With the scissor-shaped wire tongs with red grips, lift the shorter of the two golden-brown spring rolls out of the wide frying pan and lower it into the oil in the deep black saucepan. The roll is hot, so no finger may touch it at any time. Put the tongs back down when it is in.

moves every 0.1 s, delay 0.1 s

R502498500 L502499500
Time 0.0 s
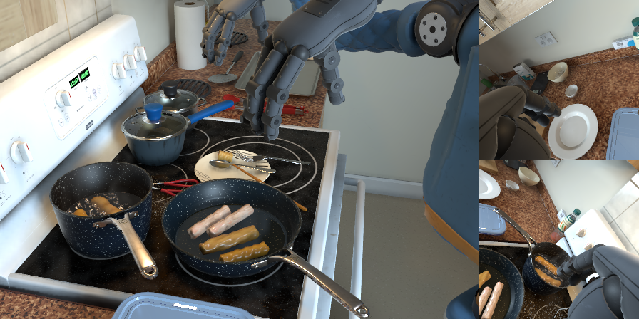C531 R499583494500600500415500447096t517487622i529606624m506607625r482607621e552590550 L514561383500600500585500553096t517513622i529394623m506393625r482393621e598531351

Rm500498500
Rm500481499r501490501
Rm500456486r504458495
Ri500499500m500445464r505437468
Rm500459458r503449449
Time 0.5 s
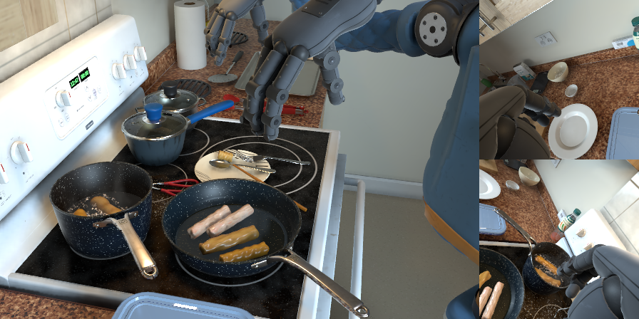C531 R499583495500600500415500447085t517487622i529606624m506573617r485577620e552590550 L514561383500600500585500553096t517513622i529394623m506393625r482393621e598531351

Rm500482470r501478455
Rr500497477
Rm500498494r500500492
Ri500499501m500500495
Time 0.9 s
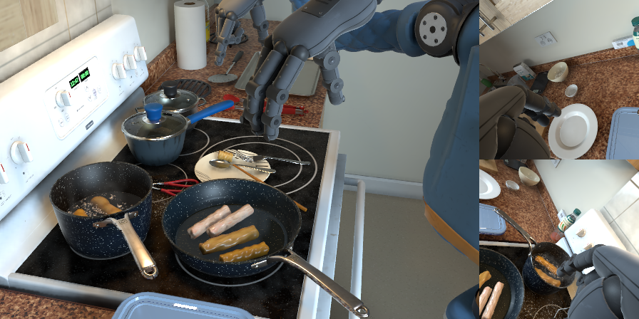C531 R499583495500600500415500447071t517487622i529605624m506544580r487540570e552590550 L514561384500600500585500553096t517513622i529394623m506393625r482393621e598531351

R496504500500497501500t500506502i499489502
R488513501501493501500t500511502i498484500
R480521503502490502500t500512501i499487498
R474526504503488503500t500511499i499490492
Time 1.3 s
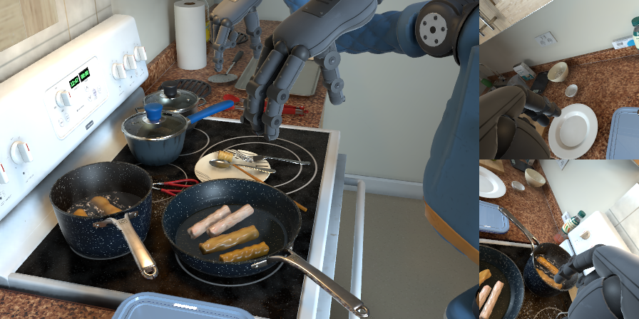C531 R495587495499600501419500441056t517495624i528591625m506544575r487540567e552591550 L514561383500600500585500553096t517513622i529394623m506393625r482393621e598531351

R470530505503486503500t500510494i499489486
R468532505503484504500t500512487i499489487
R466534505502483505500t500512485i500497493
R466534506502483505500t500508492i500501500
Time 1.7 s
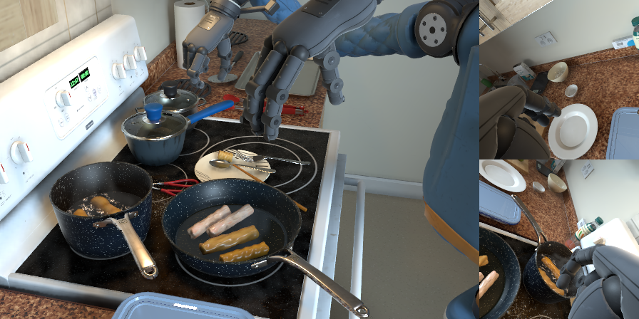C531 R480602497494600505435500424033t517511615i527577610m506544575r487540567e552594549 L514561384500600500585500553096t517513622i529394623m506393625r482393621e598531351

R466534506502484505500t500505502i499493498m500500498r500500498
R466534506501484505500t500500499i500498499m500500499r500501500
R466534506501483505500t500503498i500497499r500500499
R466534506501484506500t501513493i499491496m500500498r500500498
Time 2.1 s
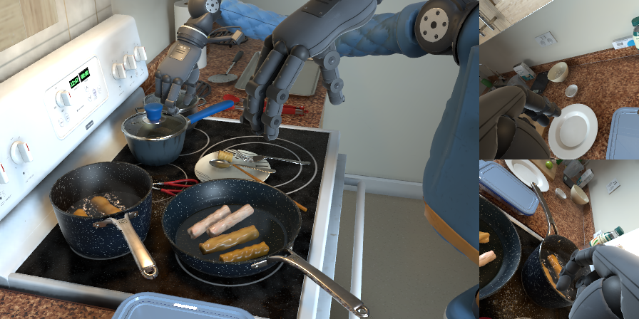C531 R464618500487599505456499410026t517517611i526574609m506544574r487540566e548593546 L514561383500600500585500553096t517513622i529394623m506393625r482393621e598531351

R471537504500486505500t500500498i500501500m500500501r500500501
R479543503500489504500r500500501
R488545501500493503500
R496544500500497502500
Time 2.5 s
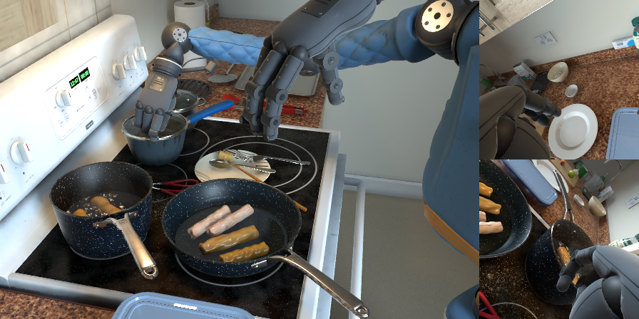C531 R451637502481598502475497403024t517519608i526574609m506544575r487540566e539598534 L514561383500600500585500553096t517513622i529394623m506393625r482393621e598531351

R500539500i500501500
R502533500501500501500
R502525499
R502518499
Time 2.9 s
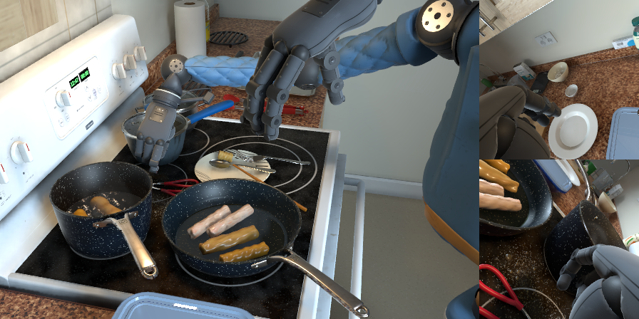C531 R450654502479598502477497403026t517517608i527576609m506544575r487540566e538604528 L514561383500600500585500553096t517513622i529394623m506393625r482393621e598531351

R502509500500500500500
R502502500
hold
hold
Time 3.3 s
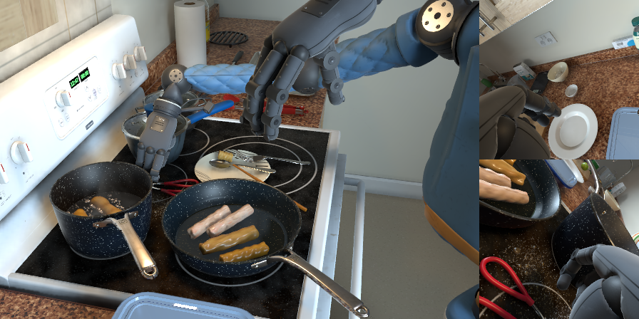C531 R450658502479598502477497403026t517517608i527576609m506544575r487540566e538606526 L514561383500600500585500553096t517513622i529394623m506393625r482393621e598531351

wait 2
R502497499
R503496499
hold
R503497500
hold
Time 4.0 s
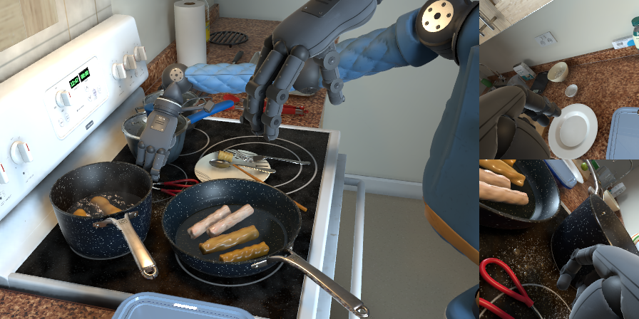C531 R451658502479598502477497403026t517517608i527576609m506544575r487540566e538606527 L514561383500600500585500553096t517513622i529394623m506393625r482393621e598531351

hold
R502505500
R503512500
R503516499
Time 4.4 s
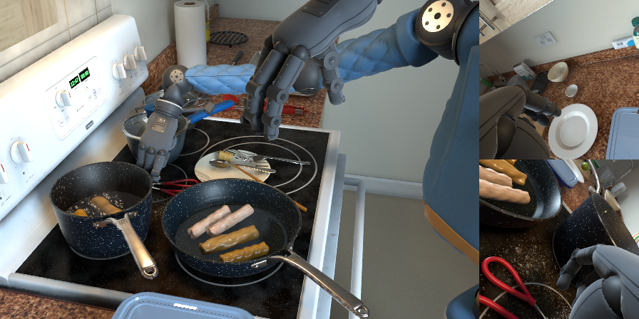C531 R451660503479598501477497403026t517517608i527576609m506544575r487540566e538606527 L514561383500600500585500553096t517513622i529394623m506393625r482393621e598531351

R502517500
R502515500
R502512499
R503509499
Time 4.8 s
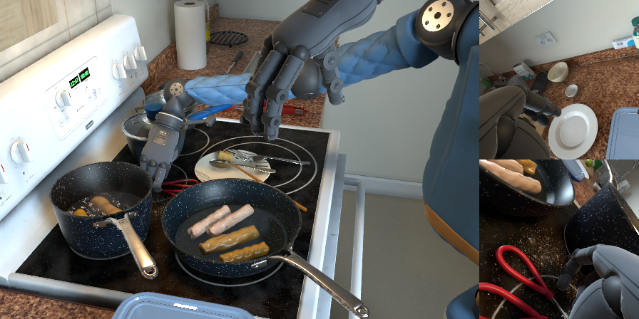C531 R451668503479598501477496403026t517517608i527576609m506544575r487540566e538608523 L514561383500600500585500553096t517513622i529394623m506393625r482393621e598531351

R503506499
R502502500
hold
hold
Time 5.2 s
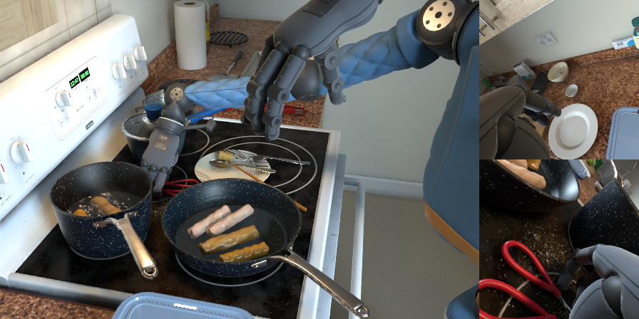C531 R451670502479598501477496403026t517517607i527576609m506544575r487540566e537609522 L514561383500600500585500553096t517513622i529394623m506393625r482393621e598531351

R502500500t500503500i500498500
R502498500t500505500i500496500
R502495500
R501491500t500503500i500496500
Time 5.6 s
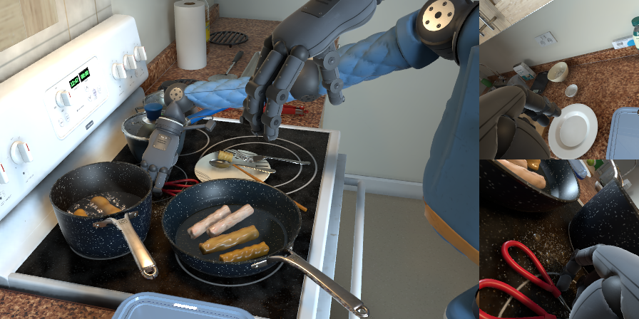C531 R451670502479598501477497403021t517520607i526573608m506544575r487540566e537609522 L514561383500600500585500553096t517513622i529394623m506393625r482393621e598531351

R501486500t500502500i500496500 L503498499
R501484500i500496500
R500484500t500502500i500496500
R500484500t500503500i500496500
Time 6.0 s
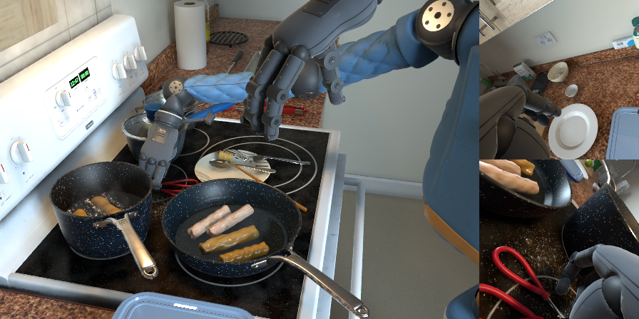C531 R450665503479598502477497403016t517523607i526568608m506544575r487540566e538608523 L514561383500600500585500553096t517513622i529394623m506393625r482393621e598531351

R500485500t500503500i500496500
R501487499t500503500i500496500
R501492499t500503500i500496500
Rt500503500i500496500
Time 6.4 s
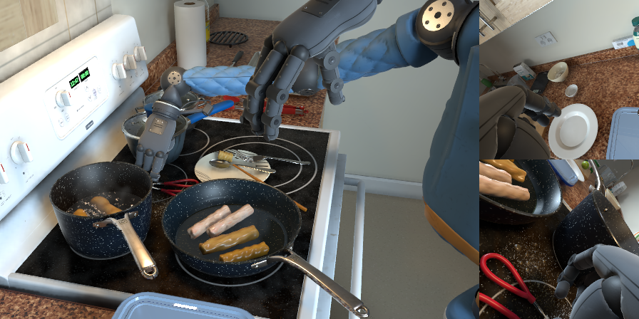C531 R450660503479598502477497403010t517527607i525563608m506544575r487540566e537606525 L514561383500600500585500553096t517513622i529394623m506393625r482393621e598531351

Rt500503500i500496500
Rt500503500i500496501
Rt500503500i500496501
Rt500503500i500495500
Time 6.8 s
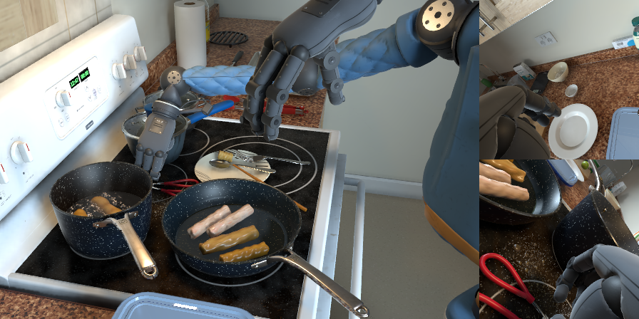C531 R449660503479598502477497403004t517530608i525558609m506544575r487540566e537606525 L514561383500600500585500553096t517513622i529394623m506393625r482393621e598531351

Rt500504500i500495500
Rt500504500i500495500
Rt500504500i500496500
Rt500501500i501504500
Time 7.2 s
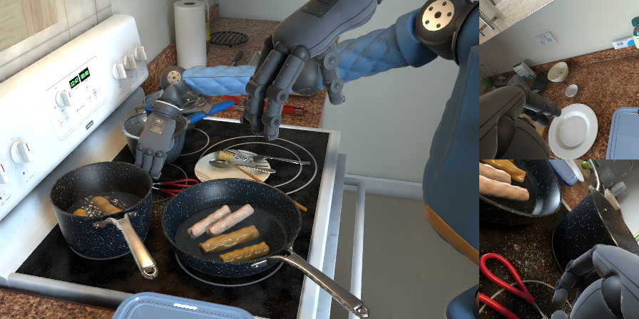C531 R449660503479598502477497403000t518534608i524552609m506544575r487540566e537606525 L514561383500600500585500553096t517513622i529394623m506393625r482393621e598531351

Rt500494500i501512500
Rt500488501i502517500
Rt500487499i501518500
Rt500488501i501513500
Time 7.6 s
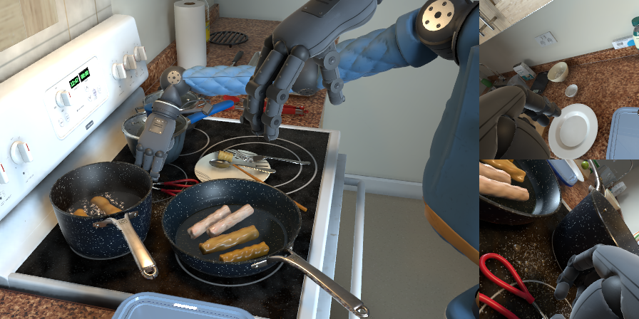C531 R449660503479598502477497403011t518527608i526566609m506544575r487540566e537606525 L514561383500600500585500553096t517513622i529394623m506393625r482393621e598531351

Rt500491501
Rt500495500
hold
hold
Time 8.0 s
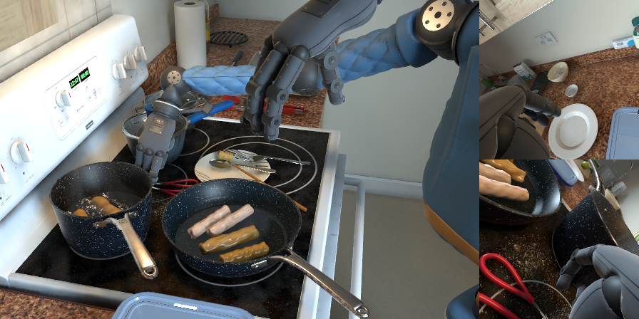C531 R449660503479598502477497403026t517517608i527576609m506544575r487540566e537606525 L514561383500600500585500553096t517513622i529394623m506393625r482393621e598531351

R504502500
R505507499
R505511499
R505513499
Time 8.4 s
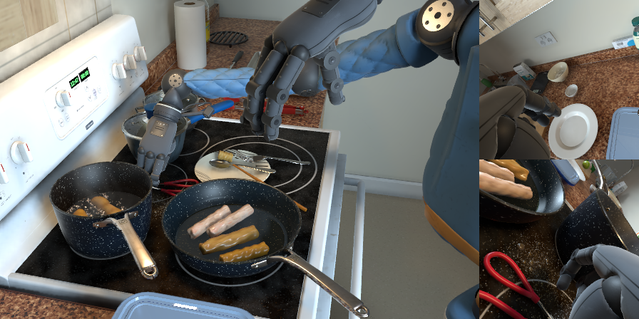C531 R450662503479598501477497403026t517517608i527576609m506544575r487540566e538607525 L514561383500600500585500553096t517513622i529394623m506393625r482393621e598531351

R504512499
R503510500
R503507500
R502505499
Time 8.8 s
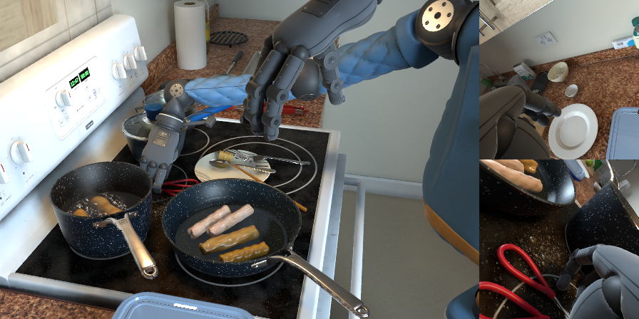C531 R451668503479598501477497403026t517517608i527576609m506544575r487540566e538608523 L514561383500600500585500553096t517513622i529394623m506393625r482393621e598531351

R502502499
hold
hold
R502499500
R502500500
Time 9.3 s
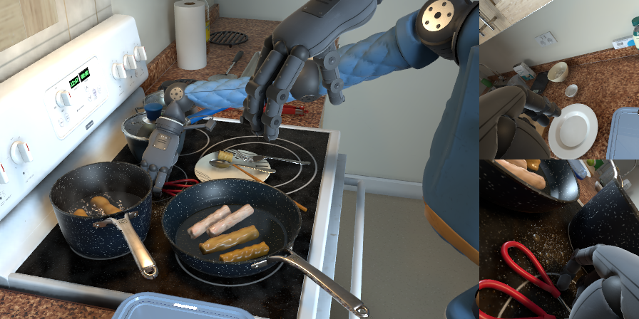C531 R451670502479598501477497403026t517517608i527576609m506544575r487540566e537609522 L514561383500600500585500553096t517513622i529394623m506393625r482393621e598531351

hold
hold
Rt500505500i500495500
hold
Ri500495500
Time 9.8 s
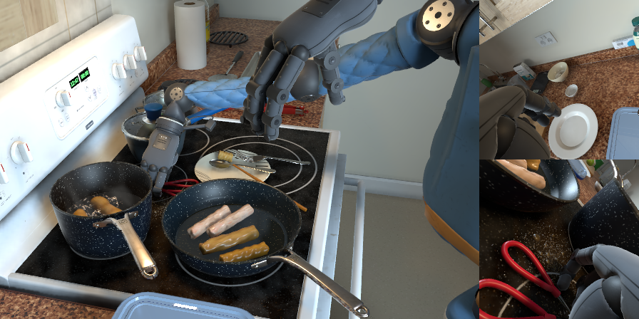C531 R451670502479598501477496403025t517518608i527575609m506544575r487540566e537609522 L514561383500600500585500553096t517513622i529394623m506393625r482393621e598531351

Rt500502500i500495500
Rt500502500i500495500
Rt500502500i500496500
Rt500503500i500496500
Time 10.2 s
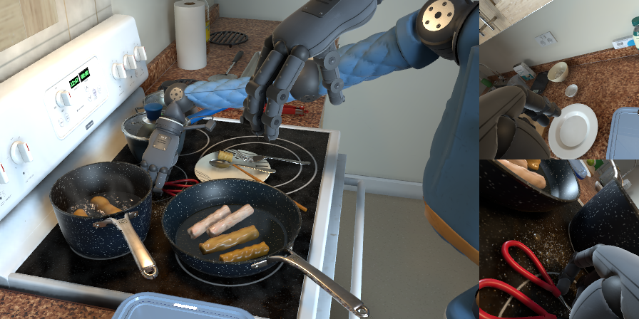C531 R451670502479598501477496403017t517522607i526568608m506544575r487540566e537609522 L514561383500600500585500553096t517513622i529394623m506393625r482393621e598531351

Rt500503500i500496500
Rt500504500i500496500
Rt500504500i500496500
Rt500499500i500499500
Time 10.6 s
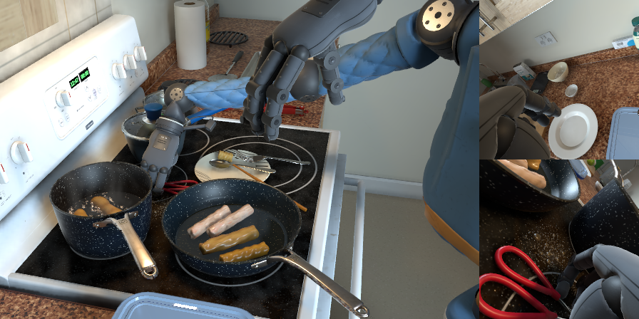C531 R451670502479598502477497403011t517526607i525563608m506544575r487540566e537609522 L514561383500600500585500553096t517513622i529394623m506393625r482393621e598531351

Rt501502499i500498499m500500498r500500498
R502497500m500500497r500500497
R501493500t501504499i500497499m500500497
R501488500t500503499i500496499m500500497r500500497
R501485499m500500497r500500497
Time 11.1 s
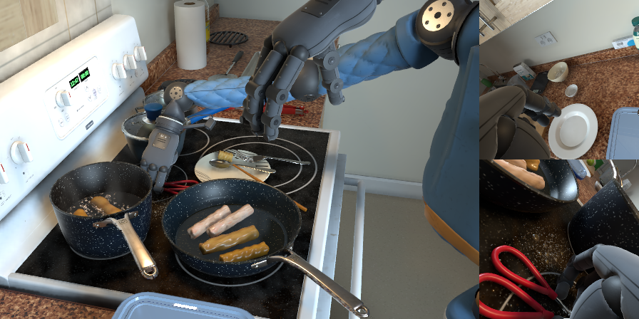C531 R451669503479598502477497403008t518528607i525561608m506544572r487540564e537609522 L514561383500600500585500553096t517513622i529394623m506393625r482393621e598531351

R500484499t500503499i500497499m500500497
R500483500i500497499m500500497r500500497
R500484500i500496499m500500497r500501498
R500486500m500500497r500501498
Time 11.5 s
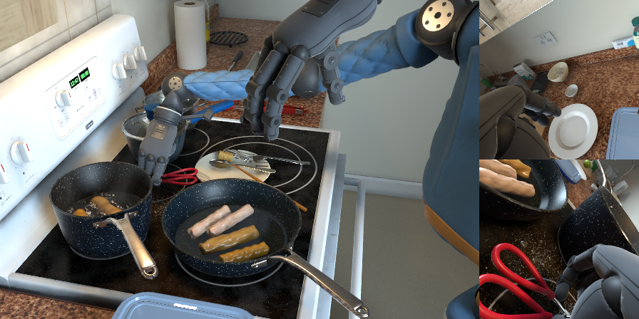C531 R450663503479598502477497403007t517529607i525561608m506544568r487540560e537607524 L514561383500600500585500553096t517513622i529394623m506393625r482393621e598531351

R501489500
Rt501503499r500501499
R502497499
hold
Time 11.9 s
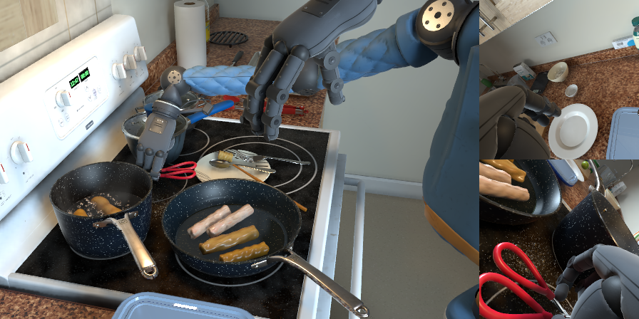C531 R450660503479598502477497403006t517529607i525560609m506544566r487541559e537606525 L514561383500600500585500553096t517513622i529394623m506393625r482393621e598531351

hold
R510498501500496500500
R519498502500491500500
R525498504500489500500
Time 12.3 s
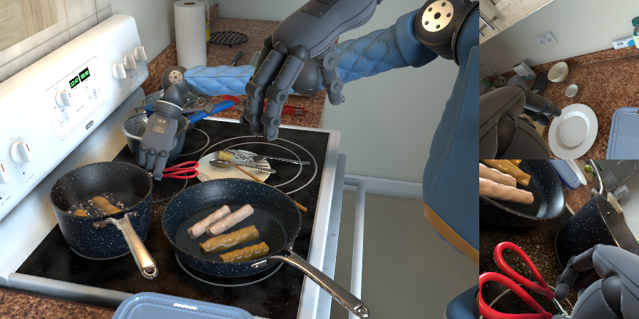C531 R452660503479598501481497402006t517529607i525560609m506544565r487542558e538606526 L514561383500600500585500553096t517513622i529394623m506393625r482393621e598531351

R528498505500488500500
R529499504500487500500e513500516
R527499503500488500500
R523501503500490500500
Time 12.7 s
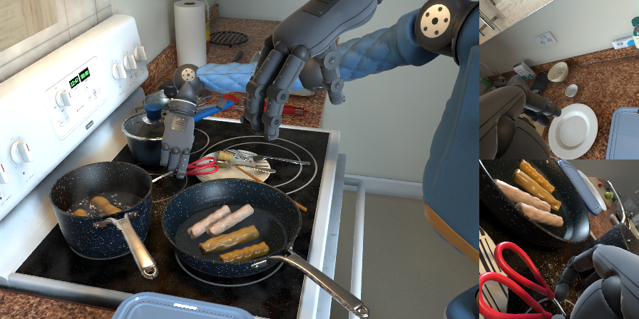C531 R464660505479598497500497400006t517529607i525560609m506544565r487542558e544607533 L514561383500600500585500553096t517513622i529394623m506393625r482393621e598531351

R518504502500492500500
R512506501500495500500
R506506500
R503504500
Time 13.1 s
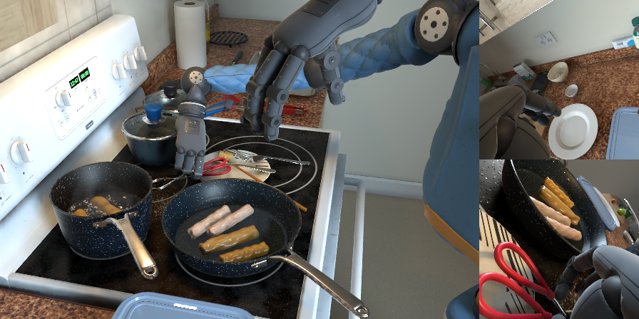C531 R469662506479598495510497401006t517529607i525560609m506544565r487542558e548608537 L514561383500600500585500553096t517513622i529394623m506393625r482393621e598531351

hold
hold
hold
Rt501501500i500498499
Rt499500500i500499500
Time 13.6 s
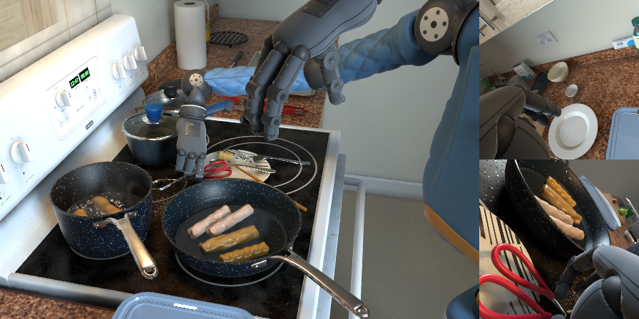C531 R470664506480598495510497401006t517529607i525560609m506544565r487542558e548609537 L514561383500600500585500553096t517513622i529394623m506393625r482393621e598531351

Rt500499500i500501500
Rt500498500i500502500
Rt500497500i500503500
R502498500500499500500t500493500i501509500m500500504r500499503
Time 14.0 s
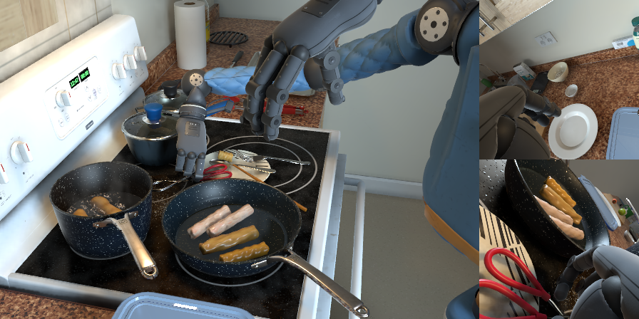C531 R470664506480598495510497401009t517528607i525562609m506544565r487542558e548609537 L514561383500600500585500553096t517513622i529394623m506393625r482393621e598531351

Rt500494501i501509500m500500506r500499505
Rt500496500m500500506r500499506
Rm500500505r500499505
hold
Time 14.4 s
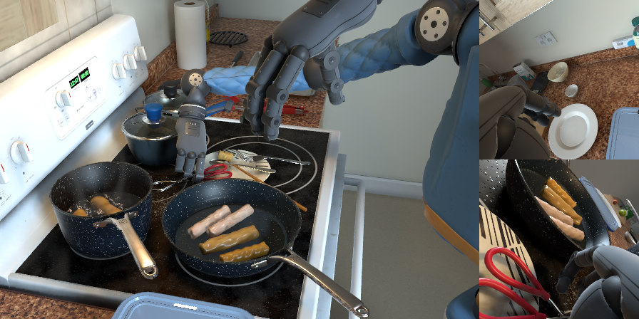C531 R470664506480598495511497401019t517521608i526571609m506544572r487541564e548609536 L514561383500600500585500553096t517513622i529394623m506393625r482393621e598531351

R502495499m500500502r500500502
R502489499
R502484500m500500501
R502482500
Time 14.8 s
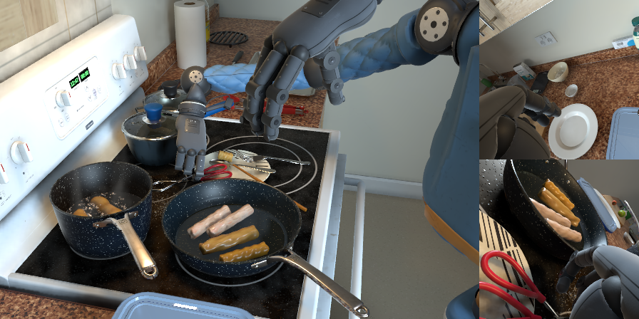C531 R470661506480598495511497401020t517521607i526571609m506544574r487540566e548608537 L514561383500600500585500553096t517513622i529394623m506393625r482393621e598531351

R502482500
R501485500
R502490499
R502494499
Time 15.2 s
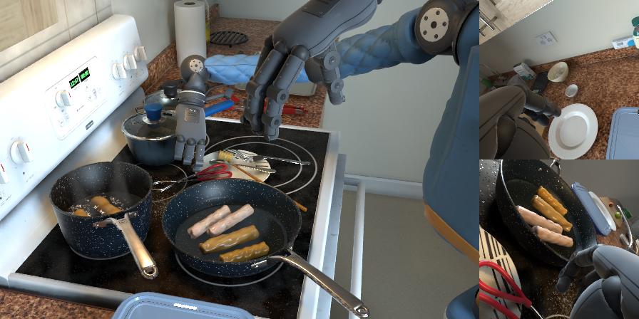C531 R470655506480598495511497401020t517521607i526571609m506544575r487541566e548606539 L514561383500600500585500553096t517513622i529394623m506393625r482393621e598531351

hold
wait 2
Rt500500501i500501502
Rt500495508i501508510
Rt500483515i502521515
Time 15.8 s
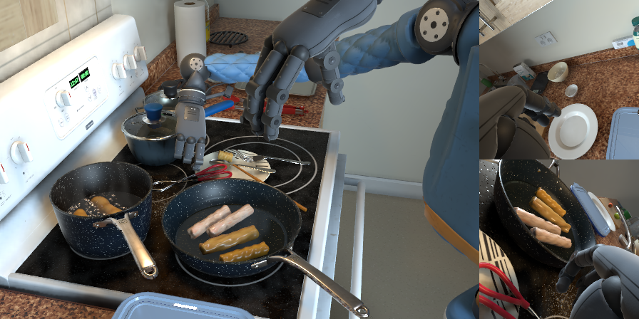C531 R470654506480598495511497401020t517521608i526572610m506544575r487541566e548605539 L514561383500600500585500553096t517513622i529394623m506393625r482393621e598531351

Rt500472513i502527512
Rt500474506i502520504
Rt500484500i501511499
Rt500493499i500505499
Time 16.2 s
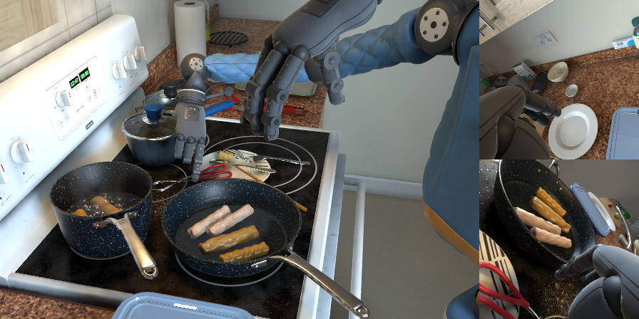C531 R470654506480598495511497401063t517492623i529601625m506544575r487541566e548605539 L514561383500600500585500553096t517513622i529394623m506393625r482393621e598531351

Rt500496499
hold
hold
hold
R506499501500500499500t500511502i499491502
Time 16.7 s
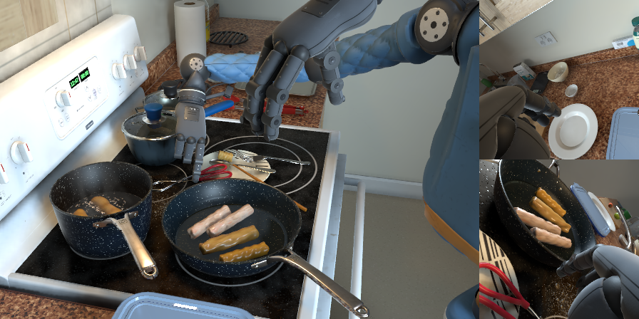C531 R470654506480598495511497401071t517487622i529605624m506544575r487541566e548605539 L514561383500600500585500553096t517513622i529394623m506393625r482393621e598531351

R509500503500500497500t500516502i498485502
R510500504501500497500t500516501i498485501
R510500503501500497500t500511500i499489500
R511500503501499497500t500511500i499490500
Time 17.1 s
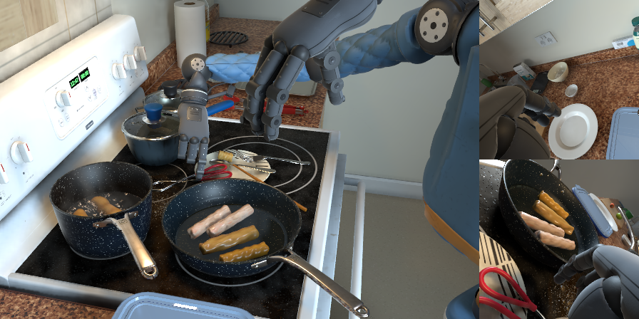C531 R472655507483598495511497401049t517502624i528591625m506544575r487541566e549605540 L514561383500600500585500553096t517513622i529394623m506393625r482393621e598531351

R511500503501499497500t500514500i499489500
R510500503501500497500t500513500i499489500
R510500503501500496500t500509500i499489500
R511500503501499496500t500507500i499487500
